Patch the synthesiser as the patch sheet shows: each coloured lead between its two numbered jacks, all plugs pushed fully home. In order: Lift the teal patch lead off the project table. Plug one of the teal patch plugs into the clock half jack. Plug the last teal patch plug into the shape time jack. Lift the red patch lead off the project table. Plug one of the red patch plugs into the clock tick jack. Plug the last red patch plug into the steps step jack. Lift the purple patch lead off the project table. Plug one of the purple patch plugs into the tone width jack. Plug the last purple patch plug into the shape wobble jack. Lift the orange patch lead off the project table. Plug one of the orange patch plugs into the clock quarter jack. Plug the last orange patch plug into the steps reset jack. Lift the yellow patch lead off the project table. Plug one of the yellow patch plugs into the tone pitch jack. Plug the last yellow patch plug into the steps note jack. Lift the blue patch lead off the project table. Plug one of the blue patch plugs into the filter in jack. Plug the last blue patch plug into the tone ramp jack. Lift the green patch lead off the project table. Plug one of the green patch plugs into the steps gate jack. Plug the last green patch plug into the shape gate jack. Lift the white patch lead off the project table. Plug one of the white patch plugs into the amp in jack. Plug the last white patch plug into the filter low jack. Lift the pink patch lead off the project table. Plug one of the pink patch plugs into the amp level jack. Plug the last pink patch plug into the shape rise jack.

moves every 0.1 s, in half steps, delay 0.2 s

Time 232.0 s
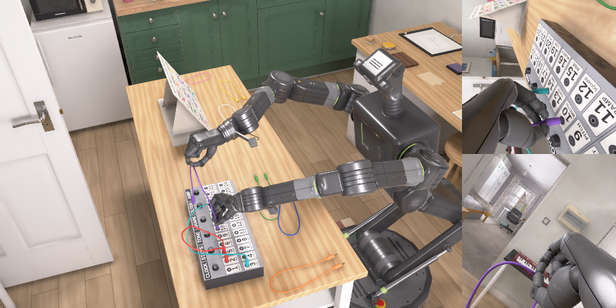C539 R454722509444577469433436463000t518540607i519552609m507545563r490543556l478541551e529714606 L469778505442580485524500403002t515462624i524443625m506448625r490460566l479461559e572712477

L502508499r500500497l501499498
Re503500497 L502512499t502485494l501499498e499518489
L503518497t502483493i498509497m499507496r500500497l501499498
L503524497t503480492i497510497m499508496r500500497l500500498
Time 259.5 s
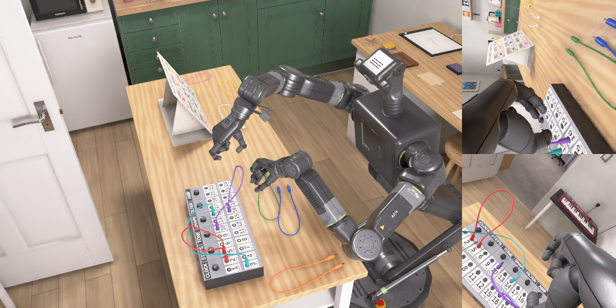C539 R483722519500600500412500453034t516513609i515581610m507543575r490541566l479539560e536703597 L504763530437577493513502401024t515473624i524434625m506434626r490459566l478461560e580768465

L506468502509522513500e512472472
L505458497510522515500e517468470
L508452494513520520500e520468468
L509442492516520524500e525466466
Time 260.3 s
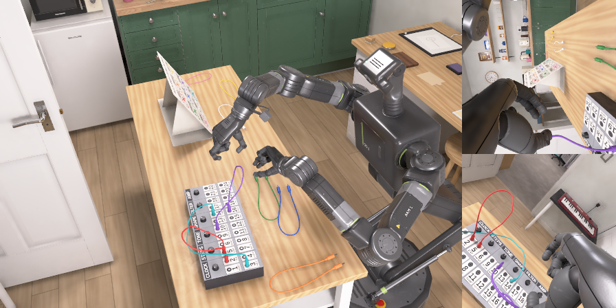C539 R483721519500600500412500452034t516513609i515581610m507543575r490541566l479539560e536703597 L505742529421556524483517403024t515473624i524434625m506434626r490459566l478461560e588757452

L500398450528498533500e541460466
L498390437529492536500e545460467
L498386422530484538500e549462469
L498384408531476536500e550466471
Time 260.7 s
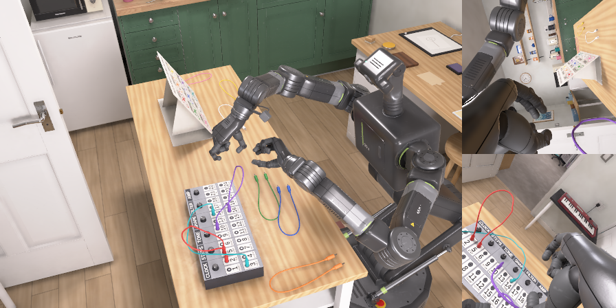C539 R483722519500600501412500453034t516513609i515581610m507543575r490541566l479539560e536704597 L505721519411531533476529407024t515473624i524434625m506434626r490459566l478461560e596749445

L498386399532470534500e547470476
L496388394533464535500e541474483
L491396395535458531500e531478488
L485414404534456525500e516484494
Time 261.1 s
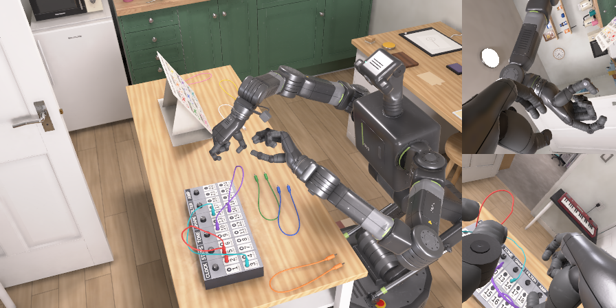C539 R483722519500600501412500453034t516513609i515581610m507543575r490541566l479539560e536704597 L504696498402500519484544412024t515473624i524434625m506434625r490459566l478461560e607741439

L474438411533452516500
L464466416530450503500e486492506
L464494425526450489500e479496508
L464524431520452475500e479494508
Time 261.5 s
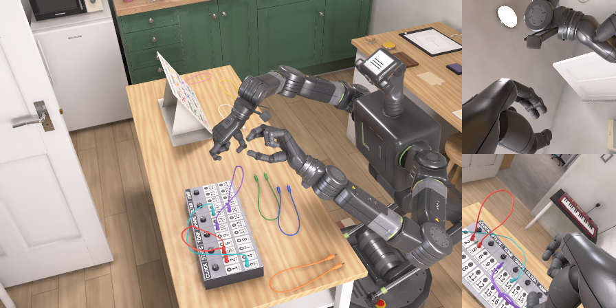C539 R483722519500600501412500452034t516513609i515581610m507543575r490541566l479539560e536704597 L500679476402485484504563422024t515473624i524434625m506434625r490459566l478461560e611737438

L467552442513456462500e478492510
L471574456506462452500e476490512
L480594475499470441500e478492510
L492610493493480433500e478492510
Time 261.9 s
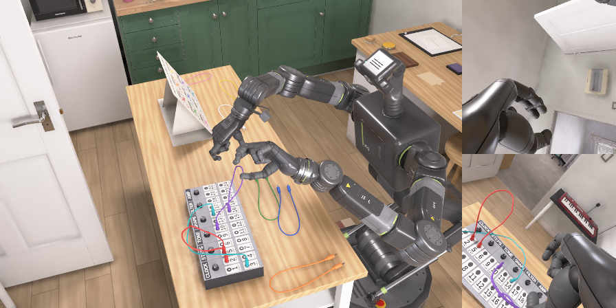C539 R483721519500600500412500452034t516513609i515581610m507543575r490541566l479539560e536703597 L493688459415512449545566440024t515473624i524434625m506434625r490459566l478461560e607736439

L507610506488492428500e480488511
L522606517484502426500e482484511
L534596518482512428500e485484510
L540582512483520432500
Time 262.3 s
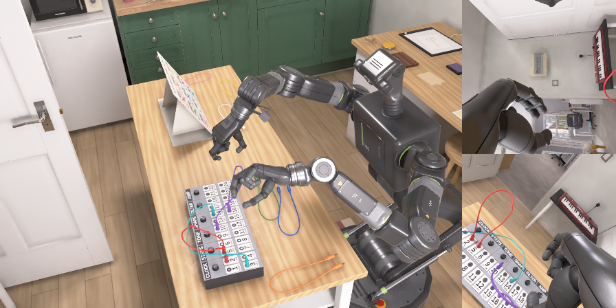C539 R483722519500600501412500452034t516513609i515581610m507543575r490541566l479539560e536704597 L494712458434547441575530441024t515473624i524434625m506434625r490459566l478461560e603734441

L542558500488526440500
L541534487492528450500
L542516477498530458500e506472502
L541500475501532469500e508468500
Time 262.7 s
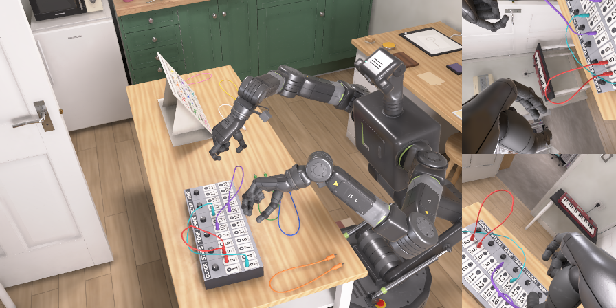C539 R483722519500600501412500453034t516513609i515581610m507543575r490541566l479539560e536704597 L502726459448565445570495429024t515473624i524434625m506434625r490459566l478461560e603732442

L541488473505532476500e513468500
L540482478509532484500e513470500
L537476482510532488500e515474500
L536474485510530495500e506478500
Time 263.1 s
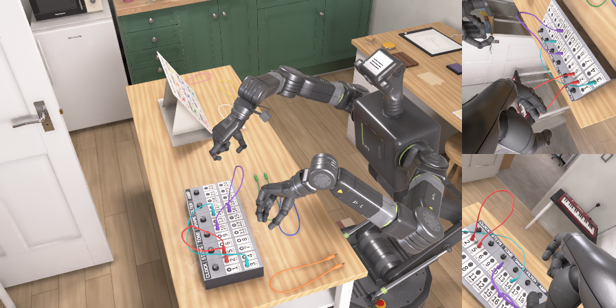C539 R483721519500600501412500452034t516513609i515581610m507543575r490541566l479539560e536704597 L510725454452577457550484415024t515473624i524434625m506434625r490459566l478461560e605727442

L533470489511530499500e506480500
Re504496495 L530468490510528501500e508480502
L529468492509526505500e508480502
L527472493509524505500e505486504
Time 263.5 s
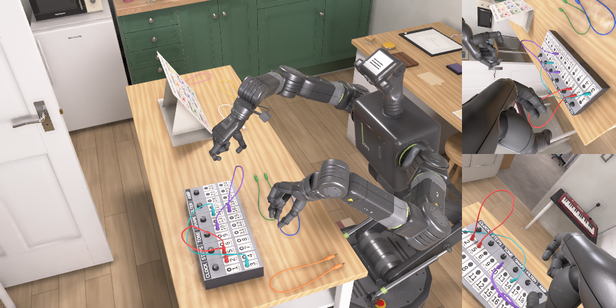C539 R483721519500600501412500453034t516513609i515581610m507543575r490541566l479539560e536704597 L517720451446581475529490405024t515473624i524434625m506434625r490459566l478461560e608722441

L524472497508520507500e506486502
L520476497506518508500e506488502
L517478499506514508500
L515484500505510506500
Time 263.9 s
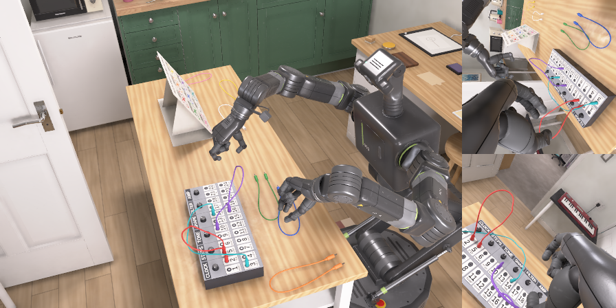C539 R483721519500600500412500452034t516513609i515581610m507543575r490541566l479539560e536703597 L522713450439579491511497401024t515473624i524434625m506434625r490459566l478461560e611719441

L510490501503508503500
L506494502
L503498503
hold
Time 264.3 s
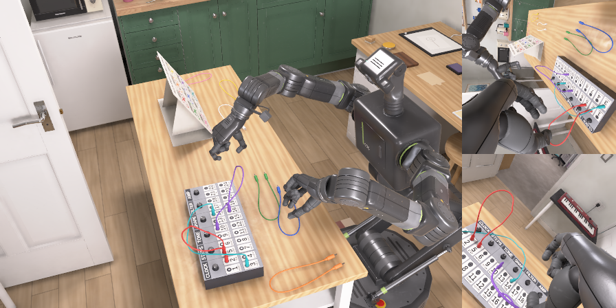C539 R483722519500600501412500453034t516513609i515581610m507543575r490541566l479539560e536703598 L524710449436577496506500400024t515473624i524434625m506434625r490459566l478461560e611718441

hold
hold
hold
L501500504
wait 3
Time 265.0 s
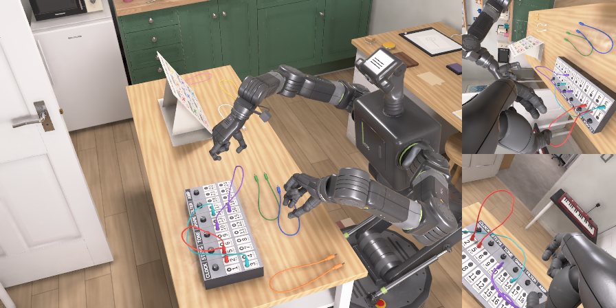C539 R483722519500600501412500453034t516513609i515581610m507543575r490541566l479539560e536703598 L524710450436577496505500400024t515473624i524434625m506434625r490459566l478461560e611718441

R525504516t501505497i501495497 L505508512499502502500
R550506527499502502500t501510497i501489497 L508516521499506502500
R575512541498508501500t501512498i501488498 L512524531500508500500
R588520547498512499500t501510499i501490500 L514528537500508500500e517516491
R590538549499520498500t501508500i501495500e498492562 L517536541500510500500e520516487
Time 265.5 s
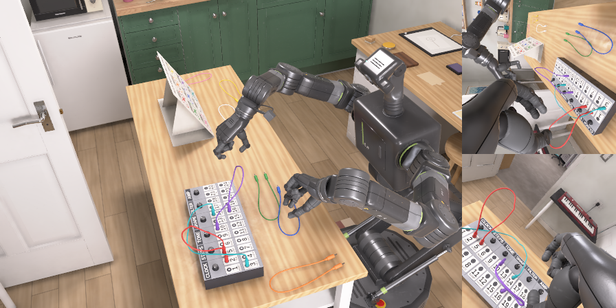C539 R487722522500600500412500453027t516517607i516576608m507543575r490541566l479539560e535703603 L525711451436577497504500400024t515473624i524434625m506434625r490459566l478461560e612720440

R582554547501528498500i501495500e500494548 L518540545500512500500
R565574542498540499500t500504500e500498529 L515542546502514501500
R546588534498548499500t500497499i501493498m500500499r500500499l500500499 L515538546502512501500
R527600527498552499500i500499500r500499500l500500499 L514538544500512500500
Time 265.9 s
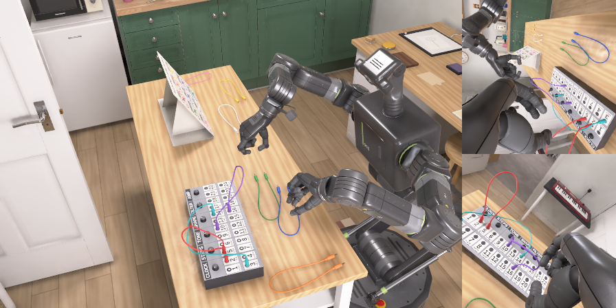C539 R505729531499600499406499466011t517529607i518566608m507543575r490541566l479539560e533702618 L527718460436577502497499400024t515473624i524434625m506434625r490459566l478461560e616723438

R515602521498552499500t500500499i500499500l500500499 L513534539500510500500
R506606516496554499500t501507498i501495498m500500499r500500499l500500499 L513532535500510500500
R499604512496554499500t500501500i500501500m499500501r500500501l500500501e487534461 L514526531500508500500
R496606507498556499500t500501501e488538450 L512524531500508500500
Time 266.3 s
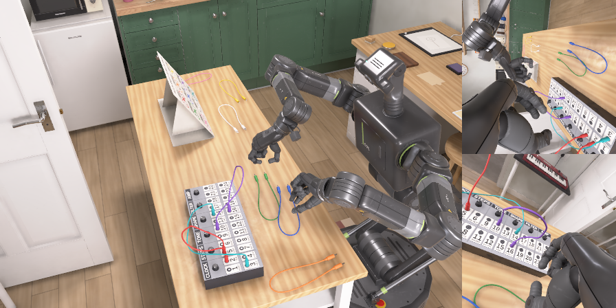C539 R511749537498600497400498501011t517527606i518562607m507543574r490540566l479539559e531705618 L530726469436576507488500401024t515473624i524434625m506434625r490459566l478461560e619728436

R494606505498556501500r500500501e488546449 L512524531500508500500
R494606500498554501500e488556449 L510524528500508500500
R492600500498552501500e493556448 L509520526500506500500
R494584498498542501500e496548457 L508516521500504500500
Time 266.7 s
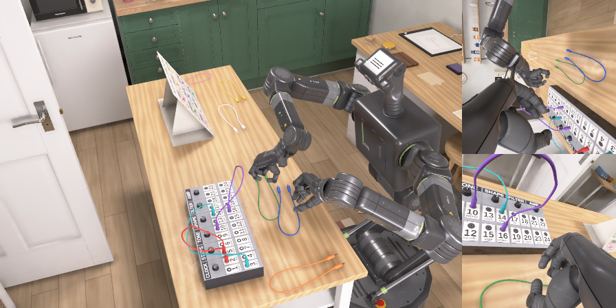C539 R510771538497600496408499540008t517530606i518563607m506543575r490540566l479539560e528714609 L532731475436576511483500402024t515473624i524434625m506434625r490459566l478461560e621730436

R498558499498530501500e498534470 L506512516500504500500
R499530502498516499500 L503506509
L503502505
hold
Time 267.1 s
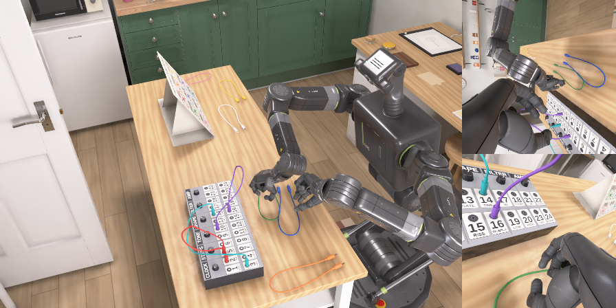C539 R509788538495600495425499566008t517530607i518563607m506543575r490540566l479539560e527725600 L533735479437576513479500402024t515473624i524434625m506434625r490459566l478461560e622732435

hold
hold
B500503498
B500510495
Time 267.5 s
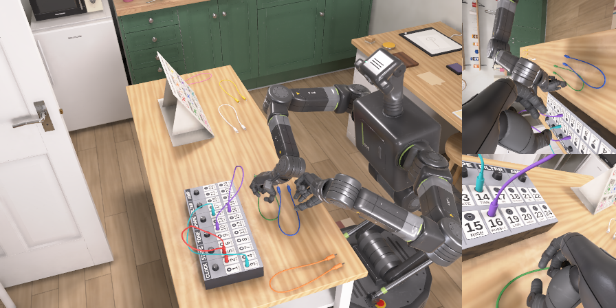C539 R509789538495600495426500567008t517531607i518563607m506543575r490540566l479539560e527725600 L533735479437576514479500402024t515473624i524434625m506434625r490459566l478461560e622732435

B500517492
B499524489
B499531486
B500538483
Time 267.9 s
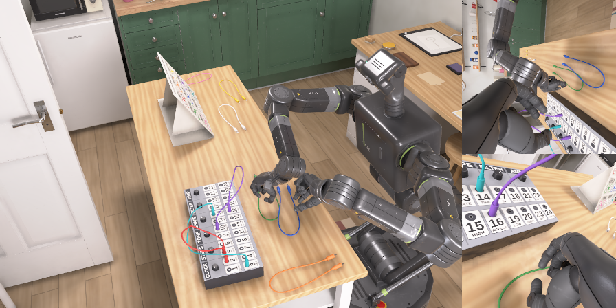C539 R509789537495600495427500568008t517531607i518563607m506543575r490540566l479539560e529725598 L533735477437576514477500403024t515473624i524434625m506434625r490459566l478461560e621732432

B500543480
L500502500 B500548478
B500553475
B500557473
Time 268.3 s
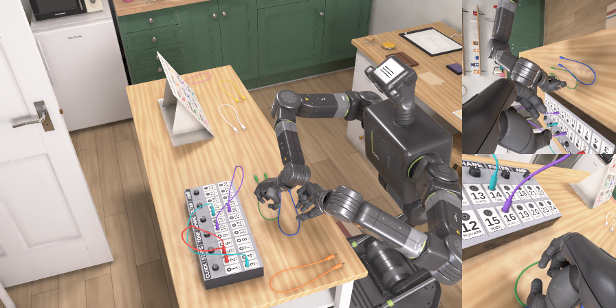C539 R512789528495600495430500572008t517531607i518563607m506543575r490540566l479539560e535725588 L533735468438576517473500404024t515473624i524434625m506434625r490459566l478461560e619732418

B500561472
B500562471
B500565469
B500566469
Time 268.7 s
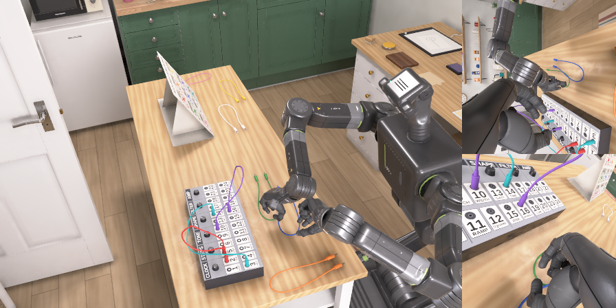C539 R516789515495600496436500577008t517531607i518563607m506543575r490540566l479539560e543725574 L533735453439576522465500406024t515473624i524434625m506434625r490459566l478461560e614732398

B500566470
B500566470
B500563471
B500560472
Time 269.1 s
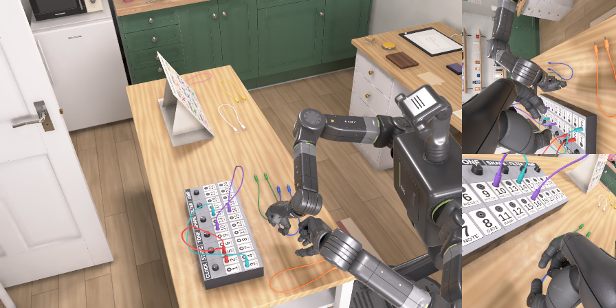C539 R519789499494600496443500582008t517531607i518563607m506543575r490540566l479539560e552725555 L530735437442576528457500410024t515473624i524434625m506434625r490459566l478461560e606732374

L502500506500500500500 B500558472
B500554475
B500550477
B500545479
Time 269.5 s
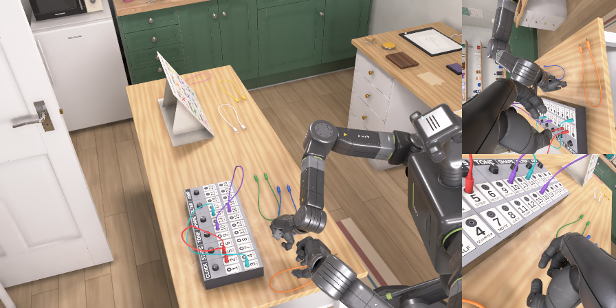C539 R521789485494600497450500587008t517530607i518563607m506543575r490540566l479539560e558725538 L527735421444576533450500414024t515473624i524434625m506434625r490459566l478461560e597732353

B500539482
B500532485
B499525488
B499519491
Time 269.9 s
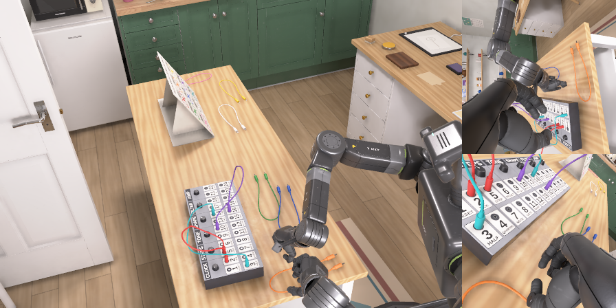C539 R522789473494600497456500590008t517531607i518563607m506543575r490540566l479539560e562725525 L523735409446576536444500417024t515473624i524434625m506434625r490459566l478461560e589732337

B500512494
B500505498
hold
hold
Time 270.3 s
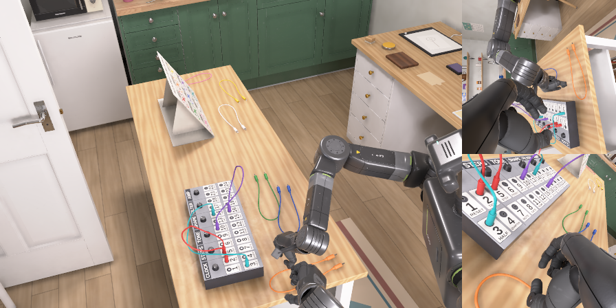C539 R522789469494600497458500591008t517530607i518563607m506543575r490540566l479539560e563725519 L522735405447576538442500418024t515473624i524434625m506434625r490459566l478461560e585732330

hold
hold
hold
hold
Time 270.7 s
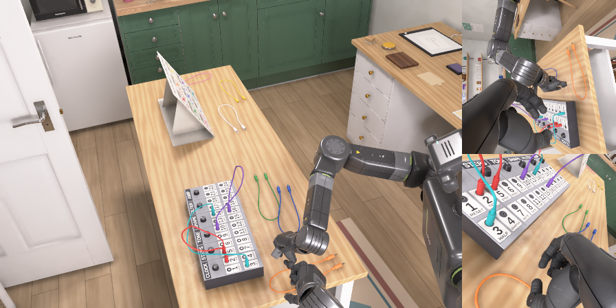C539 R522789469494600497458500591008t517531607i518563607m506543575r490540566l479539560e563725519 L521735405447576537442500418024t515473624i524434625m506434625r490459566l478461560e585732330

hold
R498520504
R494542505
R494558505500498500500
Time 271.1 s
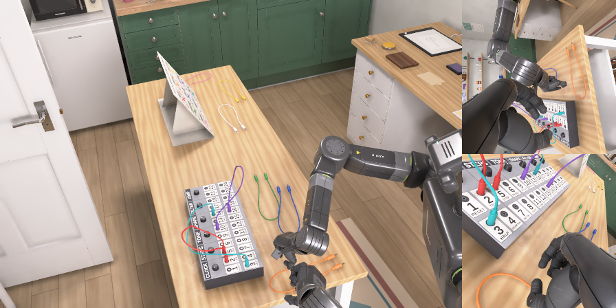C539 R522789469494600497458500591008t517530607i518563607m506543575r490540566l479539560e563725518 L521735405447576538442500418024t515473624i524434625m506434625r490459566l478461560e585732330

R494558505
R498550504
R500536502
R502520502
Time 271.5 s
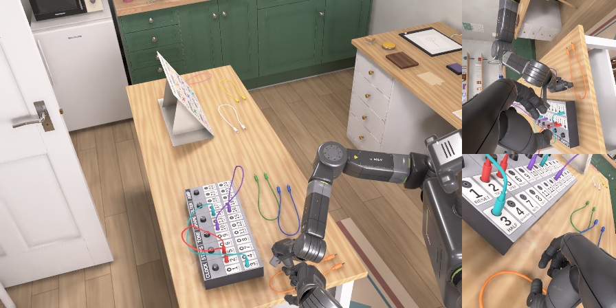C539 R520799469494600497458500591008t517530607i518563607m506543575r490540566l479539560e562731518 L521735405447576537442500418024t515473624i524434625m506434625r490459566l478461560e585732330

R502512502
R502508502
hold
hold
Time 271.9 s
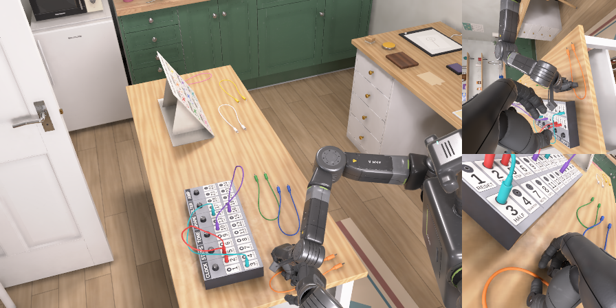C539 R520804469494600497457500590008t517531606i518563607m506543575r490540566l479539560e562735518 L522735405447576538442500418024t515473624i524434625m506434625r490459566l478461560e585732330

Rt500505500i500496500
hold
hold
R502504502i500496501
Ri500496501
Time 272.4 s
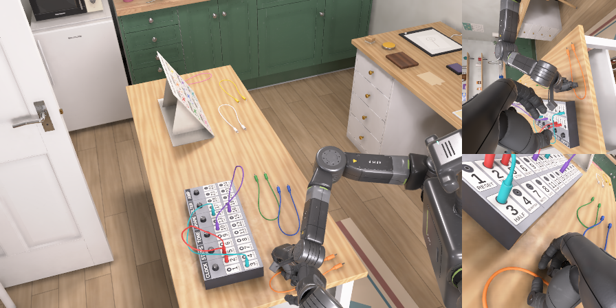C539 R520804469494600497457500591003t517535606i518561607m506543575r490540566l479539560e562735518 L521735405447576537442500418024t515473624i524434625m506434625r490459566l478461560e585732330

Ri500496501
Rt500502500i500495500
Rt500503500
Ri500495500
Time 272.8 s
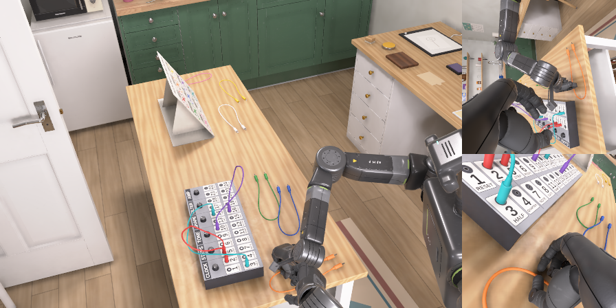C539 R520804470493600497458500591000t517536606i518558608m506543574r490540566l479539560e562735518 L521735405447576538442500418024t515473624i524434625m506434625r490459566l478461560e585732330

Rt500503500i500496500
Rt500503500i500496500
Rt500503500i500496500
Rt500504500
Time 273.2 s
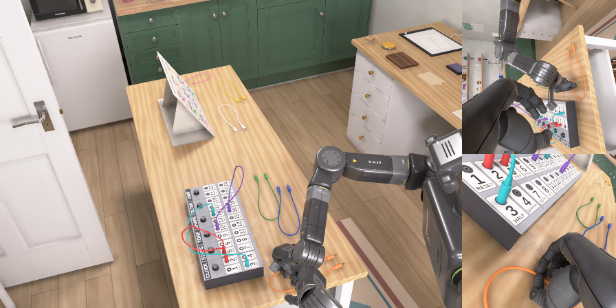C539 R520804470493600497458499591000t517539606i519553607m506543574r490540566l479539560e562735518 L521735405447576538442500418024t515473624i524434625m506434625r490459566l478461560e585732330

Rt500504500i501495499
Rt501504498i501496498
Rt502512492i503488492m500500497r500500497l500500498
R502506502t503519486i504482486l501500497
Rt504521484i505480484r500500497
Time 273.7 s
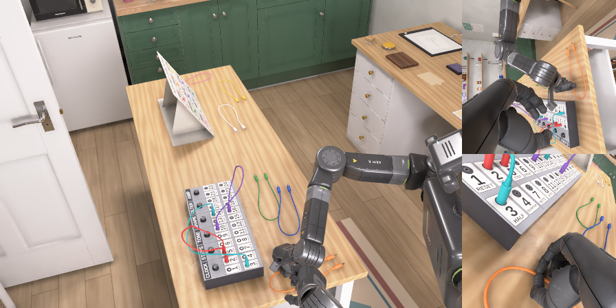C539 R520804469493600497458500591000t517540607i519553609m506543574r490540566l479539560e562735518 L522735405447576538442500418024t515473624i524434625m506434625r490459566l478461560e585732330

Rm500500497r500500497l501501497
Ri505480485m500500497r500500497
Rm500500497l501500498
Rm500500497r500500497l500500498
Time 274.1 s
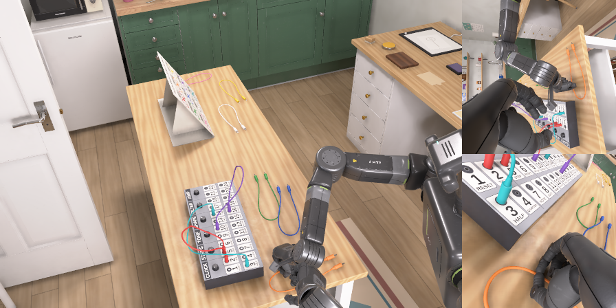C539 R520804470494600497458500591000t517540607i519552608m506543570r490540562l479540556e562735518 L521735405447576538442500418024t515473624i524434625m506434625r490459566l478461560e585732330

Rm500500497l500500498
Rm500500497r500501497l500500498
Rm500500497l500501498
R504498502r500501498
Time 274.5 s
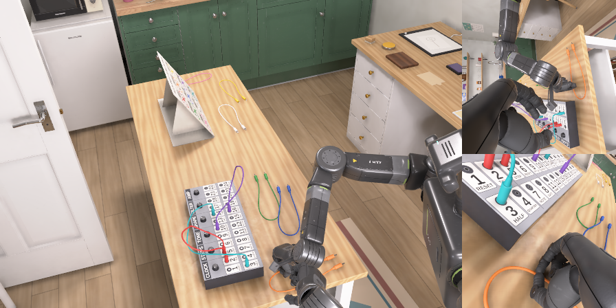C539 R520804470494600497458500591000t517540607i519552608m506543567r490540559l479540554e562735518 L521735405447576538442500418024t515473624i524434625m506434625r490459566l478461560e585732330

R504488502m500501498r500501498
R502460502t504522484l500501499
R500426500i505480484m500501499r500501499
R502424500m500501499r499502499l500501499
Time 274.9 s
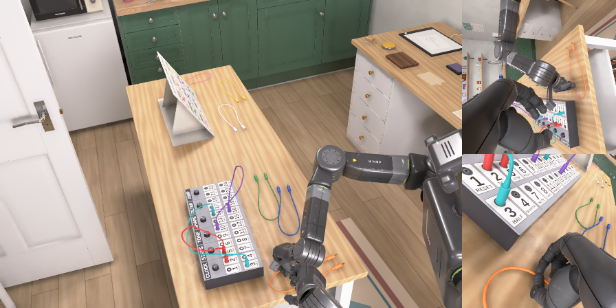C539 R520802470494600497457500591000t517540607i519552608m506544564r490541557l478541552e562734518 L521735405447576537442500418024t515473624i524434625m506434625r490459566l478461560e585732330

R504460502
R502492504
hold
hold
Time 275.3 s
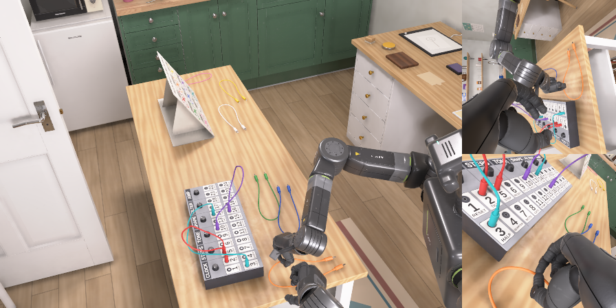C539 R520790469494600497457500590000t517540607i519552608m506545563r490543556l478542551e563728519 L522735405447576538442500418024t515473624i524434625m506434625r490459566l478461560e585732330

hold
R516480500e504478500
R530458499502500502500e510450497
R542434499506500501500e517426492
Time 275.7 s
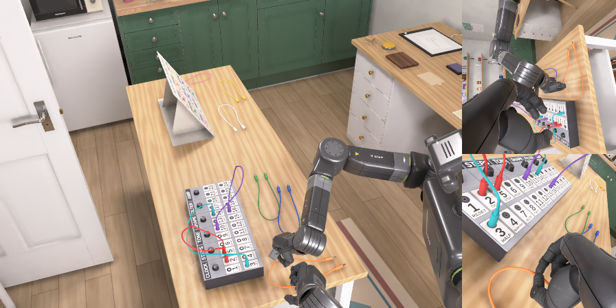C539 R521789469494600497457500591000t517540607i519552608m506545563r490543556l478542551e563727519 L521735405447576537442500418024t515473624i524434625m506434625r490459566l478461560e585732330

R550424498506500499500e527408487 Le498494502
R550416500506500499500e539394485 L502502500
R548414500506500499500e544398481
R538408500508500499500e548406478 L500502502
